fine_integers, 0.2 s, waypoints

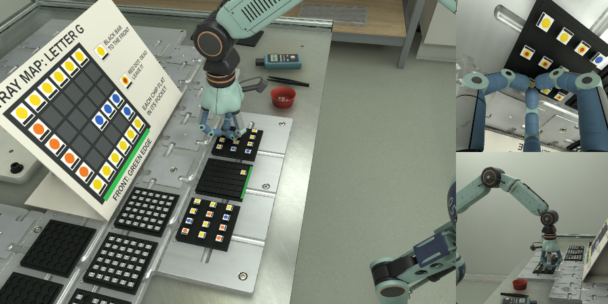R 537 -219 12, 0 -1 -100, 27 96 -1, 9, tips 0 -12 133, 11 6 133, -11 6 133. Base. Camera 508 445 606, 3 -71 -70, -100 1 -5
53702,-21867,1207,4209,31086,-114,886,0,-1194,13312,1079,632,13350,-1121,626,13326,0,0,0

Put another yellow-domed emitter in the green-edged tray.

53706,-21873,1195,4209,31086,-115,0,0,-784,13078,481,331,12949,-510,327,12911,1,0,0
